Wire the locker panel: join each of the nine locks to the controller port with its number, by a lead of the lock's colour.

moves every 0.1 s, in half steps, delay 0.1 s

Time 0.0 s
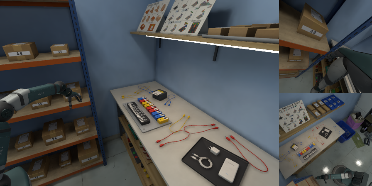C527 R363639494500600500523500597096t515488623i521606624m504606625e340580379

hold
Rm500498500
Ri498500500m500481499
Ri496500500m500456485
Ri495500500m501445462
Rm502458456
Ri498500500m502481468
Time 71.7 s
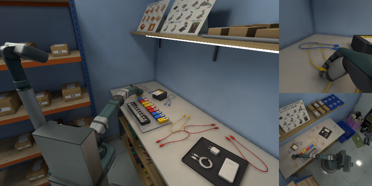C527 R489678607467575557588503548002t515534624i516558625m506543570e454626479

R484476486500498500500m500500497
R469478473500496500500m500500497
R455484462500496500500
R450492458500496500500t501507498m500500497
R447496458500494500500
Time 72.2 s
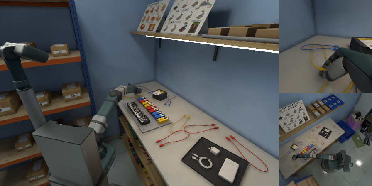C527 R483673602466575557587502549002t516534624i516558626m506544566e451612475

R447498458498494501500i501492497m500501498
R446498456498494501500
R447498458498494501500t501508498i501491497m500501499
R447498458500494500500t501507498i501492498
R447498458500494500500
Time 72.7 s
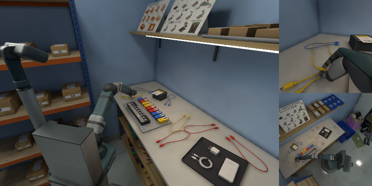C527 R469672590463575555585502553003t516534624i516558625m507545563e445596467

R448498455498494501500
R450500454497494499500t501508498
R450500454500494500500
R452502457500494500500
R461514465t500507498
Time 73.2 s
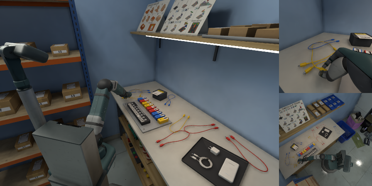C527 R457672579460575553582502558003t516534624i516558626m507545563e439585459

R472524475498496501500
R485526488
R496522498
R498514501
hold
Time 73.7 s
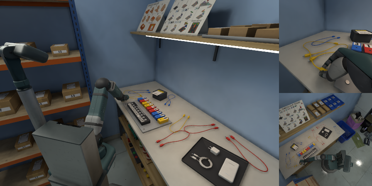C527 R450677572459575552580503560002t515534624i516558626m507545563e437584458

R500500500
hold
hold
hold
Rt501503499i501496499
Rt501500500i500499500
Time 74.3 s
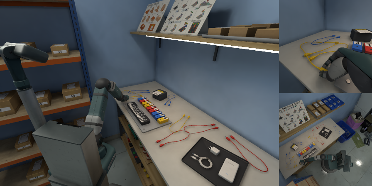C527 R450678572459575552580503560002t515534624i516558626m507545563e437584459

Rt500498500i500502500
Rt500496500i499504500
Rt500491500i499511499m500500502
Rt500491500m500497504
Rt500495500i500506499m500499507
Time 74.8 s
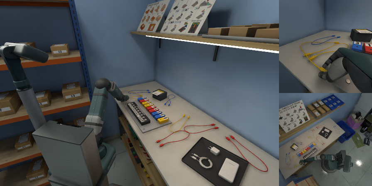C527 R450678572459575552580503560007t515531624i515561626m507545563e437584459

Rt500499500i500501500m500500506
Rm500500506
Rm500500502
R500498500m500500502
R500494500m500500502
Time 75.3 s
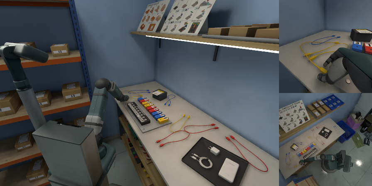C527 R450678572459575552580503560016t515524624i515569625m507543571e437584459

R500486500
R500476500m500500502
R500476500
hold
hold
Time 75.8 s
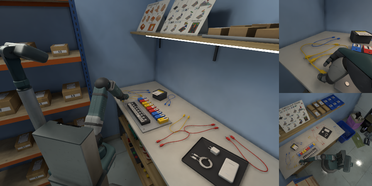C527 R450674572459575552580503560016t515525624i515569625m507543573e437582457

hold
R502494506t500504500i500496500
R505488516503502501500
R511484536504504502500t500501500i500498500
R516484556505504504500t501507498i501493498m500501499
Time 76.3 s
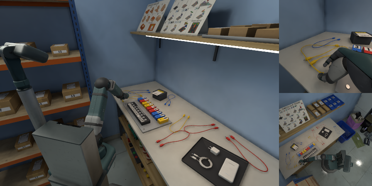C527 R450673573459575552580503560014t515526624i515567625m507543574e437582457

R519490575508506505500t500502500i500497500m499501500
R522494588509506506500t500508498i501491498m500500498
R525500593509506506500t501512497i502487496m500500497
R526500594511508507500t500497501i500503501m500500501
R528502593511506507500
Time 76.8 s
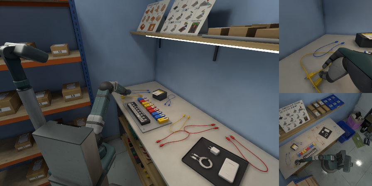C527 R455670594458569559583503556000t516535622i516556623m507543572e439595468

R527502592509506506500i498510503
R523504582509506506500
R519506568510506505500
R514506545508504505500
R510506527
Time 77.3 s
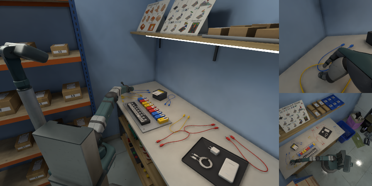C527 R461670618457562566586504552010t515529624i515564626m506544574e442622481

R506502513504502502500
hold
R500498500502500499500
hold
R500500500
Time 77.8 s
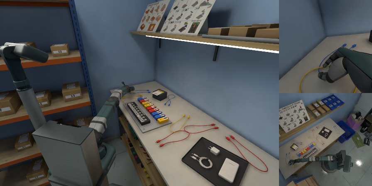C527 R462671621457560568586504551010t515528624i515564626m506544574e443631483

R500502500
R500508500
R500516500
R500524500
R500528500
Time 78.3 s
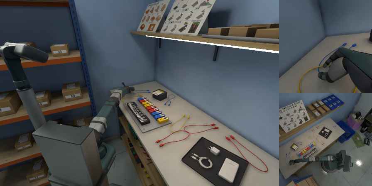C527 R462673621457560568586504551010t515528624i515564626m506544574e443632483

R500526500
R500520500
hold
hold
hold
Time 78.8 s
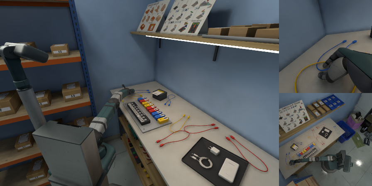C527 R462678622457560568586504551010t515528624i515564626m506544574e443635484

Rt500505500i501494500
R500502500
Rt500505500i501494500
Rt500504500i501494500
Rt499504500i500494500
Rt499504500i500494500
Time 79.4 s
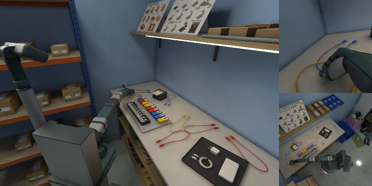C527 R462679622457560568586504551000t516535624i516556626m506544574e443635484

Rt500504500i501494499
Rt500505500i501493498
Rt500505500
Rt500506500
Rt500507499
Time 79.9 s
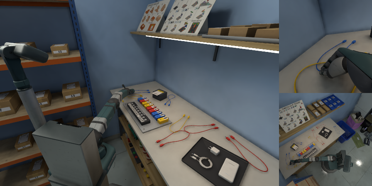C527 R462679622457560568586504551000t515539625i517549625m506544574e443635484

Rt500507499
Rt501506499i500499500
Rt501509497i501494498m500500499
Rt502512495i502489496m500500497
Rt502514495i502488496
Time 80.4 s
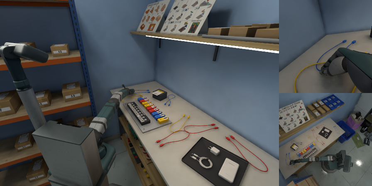C527 R462679621457560568586504551000t515541625i517550625m506544574e443635484

Rt501512497i501491497m500500497
R499496498t501509498i501495498m500500497
R496488498m500500497
R493480497t501511497i501493498m500500497
R491472496500500500500t502513496i501492497m500500497
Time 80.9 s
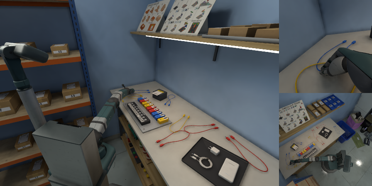C527 R462677621457559568586504551000t514540626i517549625m506544569e443634484

R492476495t502514496i501491497m500500497
R493482497500500500500t502514496i502488496m500500497
R496492498t502507497i501494498m500501500
Rt502504498i501498499m500500502
Rt501502498i500501500m500500505
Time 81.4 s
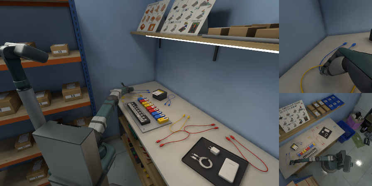C527 R460672620457559568586504551000t514540625i517550625m506544565e442628483

Rt501502499m500499506
Ri500502500m500500505
Rm500500504
hold
hold
Rm500500501
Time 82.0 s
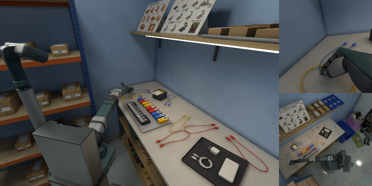C527 R460672620457559568586504551000t514538625i517550625m506544574e442628483

hold
hold
hold
Rt501503499
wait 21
Ri500503501
hold
Rt501504499i500501500
Rt501508497i501495498m500500498
R502496499t501507498i501495498
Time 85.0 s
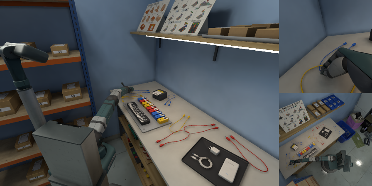C527 R460672620457559568586504551000t514540625i518551626m506544574e442628483

R505488497499500498500t501499499i500505500m500500499
R512478490498500497500t501488500i499517502m500500501
R527468478496500493500t500484500i498522501m500500502
R544464468493502493500t500486500
R561474454490502492500i498509499
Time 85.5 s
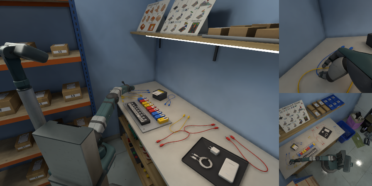C527 R465667617459562566586502551012t514528625i517565627m506544574e443622481

R575486446488504489500t501498499i499502499
R579492441488504489500
R579496441489504490500
R580500443489504490500i499500500
R575502446489504490500t500500501
